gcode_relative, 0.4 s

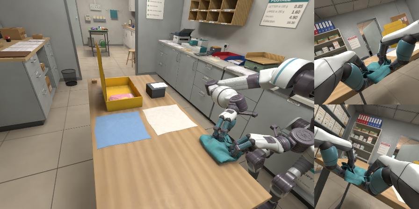R 672 -88 20, 51 32 -80, 80 15 58, 1, tips 24 51 151, 32 73 155, 6 71 154. L 673 9 19, 52 -31 -80, -81 13 -57, 6, tips 22 -48 151, 30 -74 154, 6 -75 154. Base. Camera 1214 284 525, -37 -78 -52, -92 38 7

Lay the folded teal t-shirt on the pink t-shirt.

T1 G91 G1 X2.0 Y0.0 Z20.8 A-1.2 B3.6 C-0.6 S0.0
T1 M100 (index) -0.1 -1.2 -0.5
T2 G91 G1 X1.8 Y0.1 Z21.2 A0.6 B3.2 C1.0 S0.0
T2 M100 (index) 0.4 1.0 0.9
T2 M100 (middle) -0.3 1.1 0.5
